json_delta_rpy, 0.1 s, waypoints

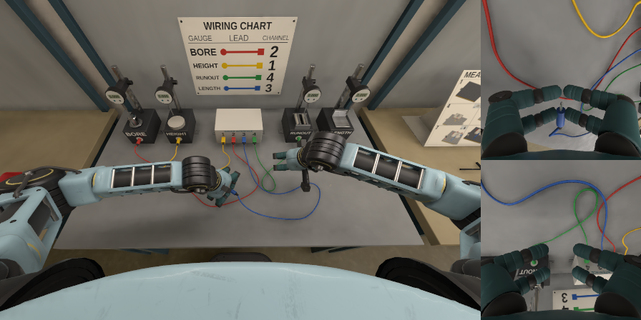R 432 -169 112, 41 7 -91, -5 100 6, 29, tips 19 -22 109, 19 23 109, -19 23 109, -19 -23 109. L 365 43 57, 24 -25 -94, 79 -51 34, 1, tips 19 10 106, 19 -7 104, -19 -12 107, -19 12 107. Base. Head 0 57. Camera 123 -1 618, 54 0 -84, 0 -100 0

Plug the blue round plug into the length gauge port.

{"right": {"position": {"x": -14.4, "y": 78.6, "z": 2.9}, "rotation": {"roll": 12.0, "pitch": 4.2, "yaw": 7.9}, "grip": 0.25, "thumb": {"thumb_x": 0.0, "thumb_y": 0.0, "thumb_z": -0.1}, "index": {"index_x": 0.0, "index_y": -0.4, "index_z": 0.0}, "middle": {"middle_x": 0.0, "middle_y": 0.7, "middle_z": -0.3}, "ring": {"ring_x": 0.0, "ring_y": -0.9, "ring_z": 0.6}}, "left": {"position": {"x": 68.3, "y": -21.1, "z": 21.2}, "rotation": {"roll": -11.1, "pitch": -16.8, "yaw": -23.7}, "grip": 0.02, "thumb": {"thumb_x": 0.0, "thumb_y": 1.7, "thumb_z": -0.2}, "index": {"index_x": 0.0, "index_y": -0.9, "index_z": -0.1}, "middle": {"middle_x": 0.0, "middle_y": 4.9, "middle_z": -2.1}, "ring": {"ring_x": 0.0, "ring_y": -3.2, "ring_z": -2.9}}, "base": {"forward": 0.0, "left": -0.8, "turn_left": 0.0}, "head": {"pan": -0.1, "tilt": -0.1}}
